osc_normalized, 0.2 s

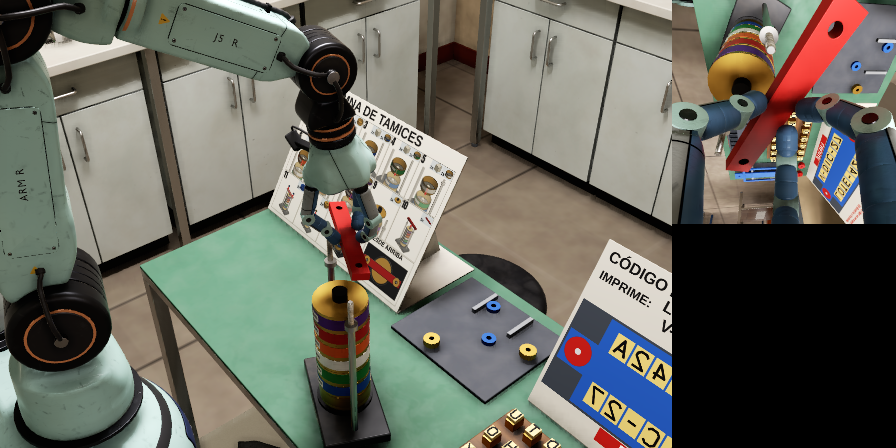R 369 -109 305, 11 -6 -99, 89 -44 13, 22, tips 0 -23 146, 14 11 144, -13 11 144. Base. Camera -131 -763 922, 47 65 -59, 79 -61 -4

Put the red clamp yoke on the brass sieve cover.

[-0.065, -0.038, -0.001, -0.024, -0.046, 0.010, 0.89, 0.000, 0.000, 0.000, 0.000, 0.000, 0.000, 0.000, 0.000, 0.000, 0.000, 0.000, 0.000]
